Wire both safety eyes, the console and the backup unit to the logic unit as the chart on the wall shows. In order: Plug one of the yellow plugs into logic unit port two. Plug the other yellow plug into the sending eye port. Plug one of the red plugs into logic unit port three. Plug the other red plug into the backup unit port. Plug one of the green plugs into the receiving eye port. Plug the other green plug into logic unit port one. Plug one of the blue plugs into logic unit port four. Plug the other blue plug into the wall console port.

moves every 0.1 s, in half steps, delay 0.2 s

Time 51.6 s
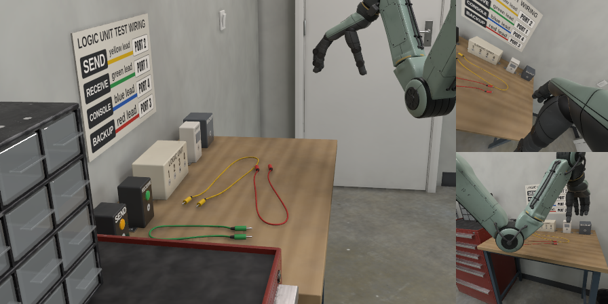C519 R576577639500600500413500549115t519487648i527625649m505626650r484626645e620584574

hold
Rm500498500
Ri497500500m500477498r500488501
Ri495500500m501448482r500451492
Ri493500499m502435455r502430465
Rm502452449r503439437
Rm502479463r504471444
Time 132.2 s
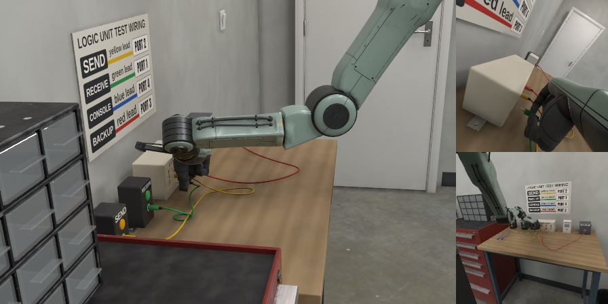C519 R465638575493597523527480594000t522545628i525567631m508554576r486552567e550579539

R490498502
R490498502
R492500502500498500500
hold
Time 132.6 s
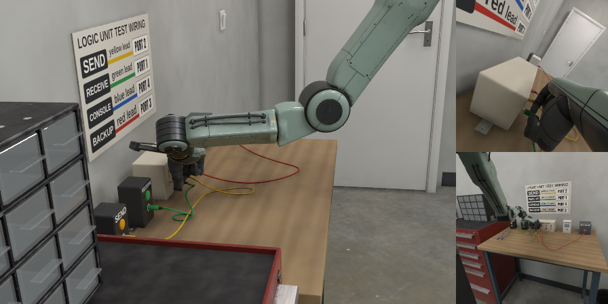C519 R463638575492597523526480594000t522545628i525567631m508554576r486552567e548578539

R496498501
hold
hold
R490500502
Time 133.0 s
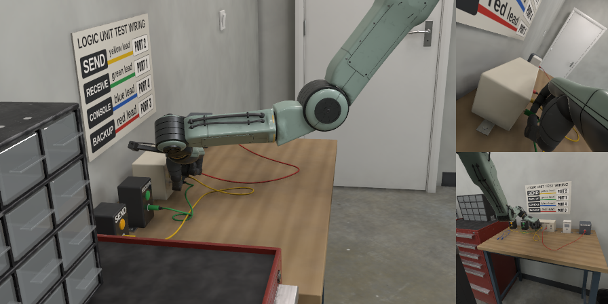C519 R462638575492597523526480594000t522545628i525567631m508554576r486552567e548578539

R484500503
R482498501
R480496502
R476496503
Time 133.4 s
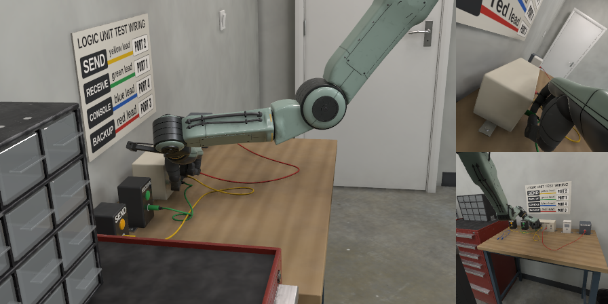C519 R461638576492597523526480594000t521545628i525567631m508554576r486552567e546577539

R474498503
R478498502
R484496501
R492498502
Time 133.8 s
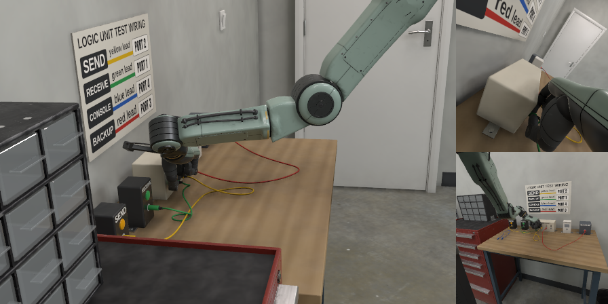C519 R459638576493597523526479594000t520545628i524568631m508554576r486552567e544574539

R500498500
R504498499
R504500499500500500500
R504500499
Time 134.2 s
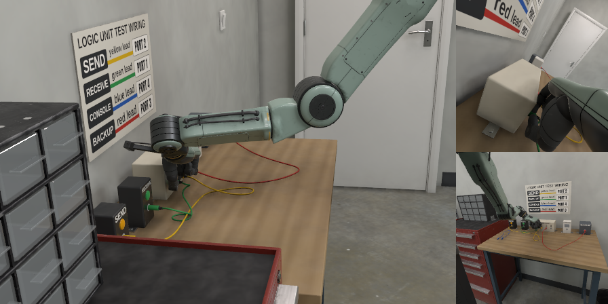C519 R459638576492597523526480595000t521545628i525567631m508554576r486552567e545576539

hold
hold
R502500500t502511494i502489494
R500500500t499500500i500499500
Rt500499500i500501500
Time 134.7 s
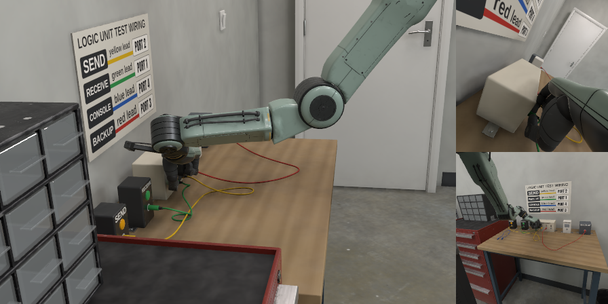C519 R460638576492597523526480594000t521545628i525567631m508554576r486552567e546576539

hold
R500500500t500499499
R502498500i500501499
R518490497t500496499i499504499
R533482494500496500500
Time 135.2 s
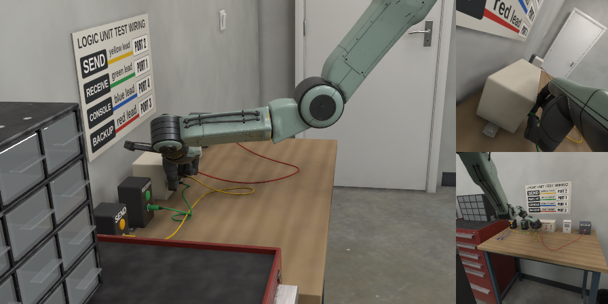C519 R460638576492597523526480594000t521543628i524569631m508554576r486552567e545576539

R535480493498482500500t501497501m500499504r500498503
R531484494498470500500t501500501i500501500m500500507r501497507
R531486494498462500500t501500501m500500507r501497508
R531486490498456500500m500500507r500498508
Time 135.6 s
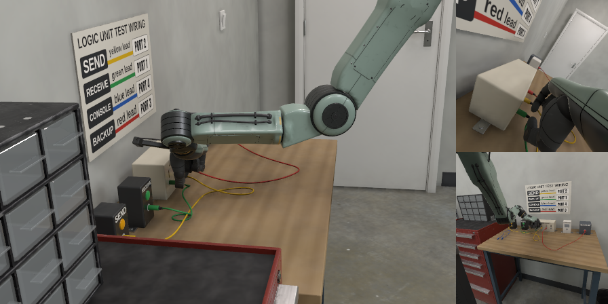C519 R466634574490597521517481597005t521539628i524573630m508553578r486551569e559584539

R534486485498452500500m500499506
R534488475498446500500m500500503r500500504
R531492461498438500500m500500503
R528496454496434501500
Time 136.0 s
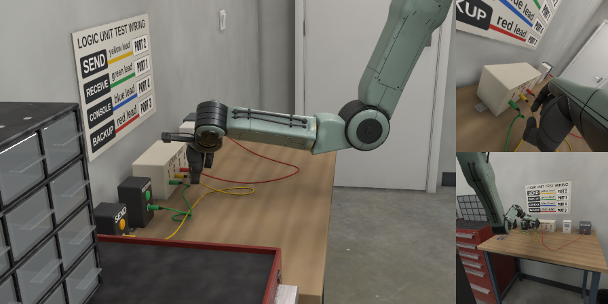C519 R473631571484598514483483597004t522539628i524573630m508552587r486548578e579593541

R523498451496434501500
R519500450496434499500
R514502448496434499500
R512504449496434499500
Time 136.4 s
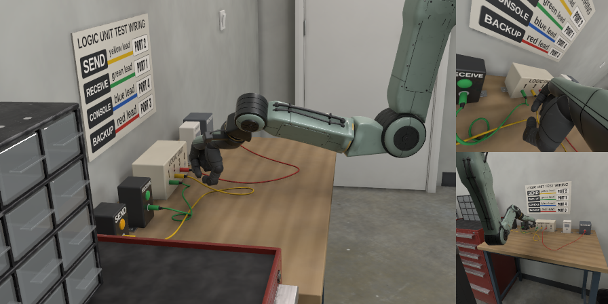C519 R478630560480598503439485577005t522539629i524573630m508552589r487548580e598597543

R513504451496436499500
R513504451495436497500
R512502449497436496500
R512502449497436496500
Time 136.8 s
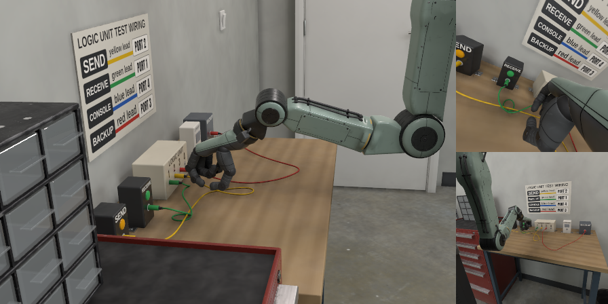C519 R482631549484598492409488539005t522539629i524573630m508552589r487548580e605597544

R512504447497434496500
R510504447497432496500
R510504447497432494500
R512504445499434494500
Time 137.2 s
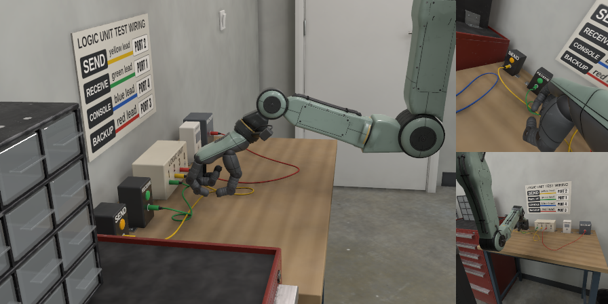C519 R485632538491599486401490497005t522539629i524573630m508552589r487548580e603597544

R510502445499434494500
R511502443501432494500
R511502443501432496500
R511504443501432496500
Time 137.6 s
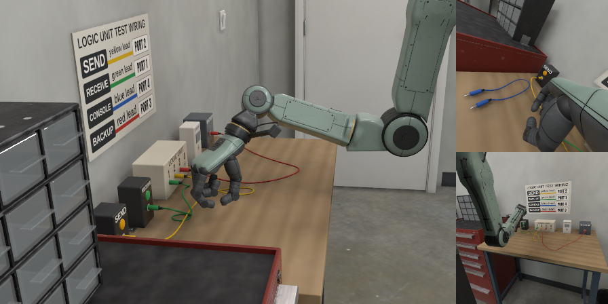C519 R488632525503599485418494443005t522539629i524573630m508552589r487548580e590596545

R513504442501434494500
R513504442501434494500
R512508445503434495500
R511512451504440497500
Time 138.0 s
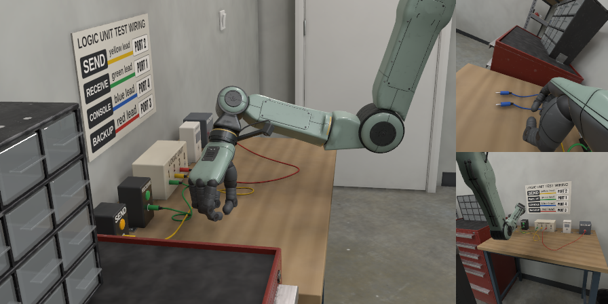C519 R491633514511599490451497413005t522539629i524573630m508552589r487548580e580593545

R510514459502450498500
R507518472502464498500
R505522483500480498500
R502518489500492500500
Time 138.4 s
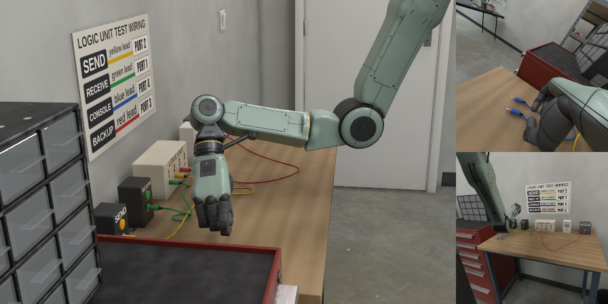C519 R494636503515599499493500400005t522539629i524573630m508552589r487548580e567589541

R501510496500496500500
R502504498
hold
hold
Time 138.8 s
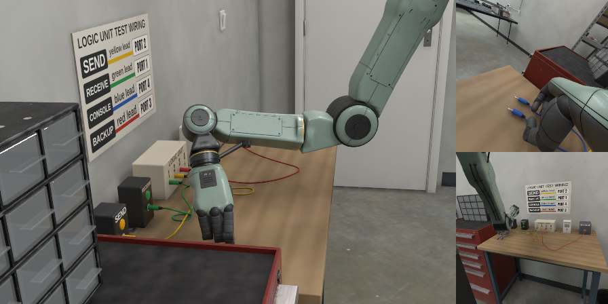C519 R494640501516599501504500400005t522539629i524573630m508552589r487548580e564587539

hold
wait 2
R502514500
R506528497
R506532497
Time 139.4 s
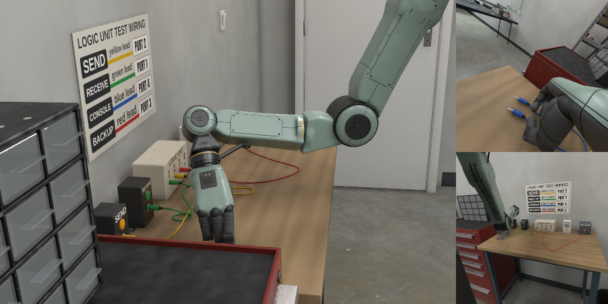C519 R494640501516599501504500400005t522539629i524573630m508552589r487548580e564587539

R504526499
R512514500
R521504502
R523500502
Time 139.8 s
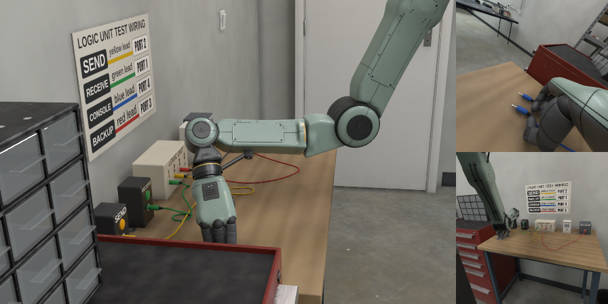C519 R496646500516599501504500400005t522539629i524573630m508552589r487548580e566588539

R521502502
R513502502
hold
hold
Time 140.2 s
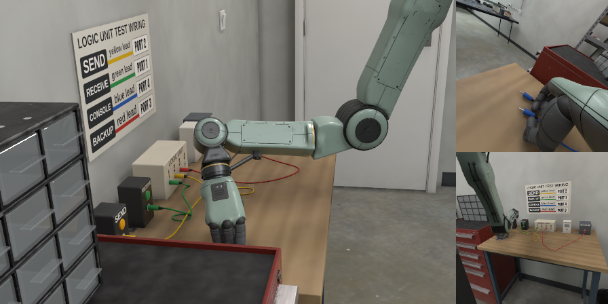C519 R500647500516599501504500400005t522539629i524573630m508552589r487548580e570590539

hold
Rt500501500i500499500
Rt500504500i500496500
Rt500505500i500495500
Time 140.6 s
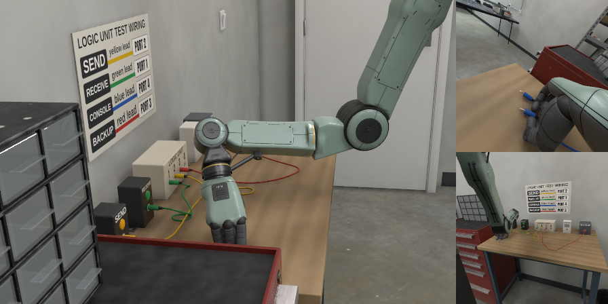C519 R500647500516599501504500400004t522539628i524573630m508552589r487548580e570590540

hold
Rt500498500
Rt500501499i500497499r500500499
Rt501504498i501495498m500500497r500500497
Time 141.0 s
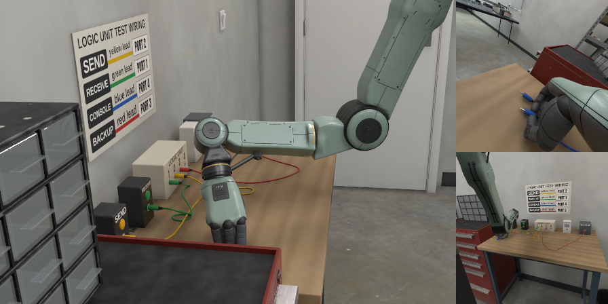C519 R500647500516599501504500400000t522543629i524570631m508552589r487548580e570590539

Rt501507497i501494497m500500496r500500496
Ri501494497
R500500500i501494497m500500496r500500497
R500498500m500500496r500500497
